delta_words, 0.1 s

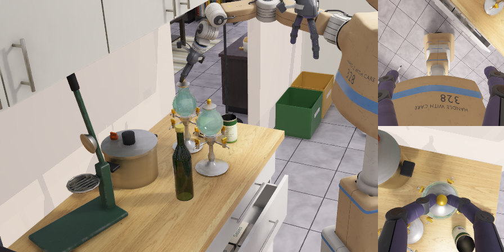R -69 753 1885, -47 87 15, 31 1 95, 11, tips 0 -13 146, 0 15 146. L 312 475 1385, 0 100 0, -25 0 97, 126, tips 0 75 146, 0 -74 147. Base. Camera 1082, -3 46 89, 100 6 0

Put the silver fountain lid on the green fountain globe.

R down 2 near 1 tipaway 0 close 11t500510496i500485494 B500500500
